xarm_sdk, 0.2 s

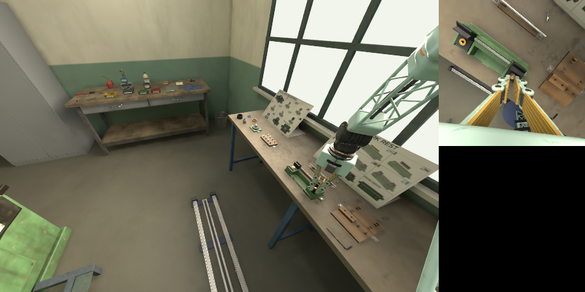R 703 38 78, 0 0 -100, -25 -97 0, 13. Base. Camera 55 252 728, 68 38 -63, 49 -87 0
arm.set_servo_cartesian([703.5, 37.9, 77.9, -180.0, 0.3, -14.6])
arm.set_gripper_position(61)
base.move(0.0, 0.0, 0.0)

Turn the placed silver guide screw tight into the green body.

arm.set_servo_cartesian([703.2, 34.3, 77.9, -180.0, 0.3, 1.9])
base.move(0.1, 0.0, 0.0)
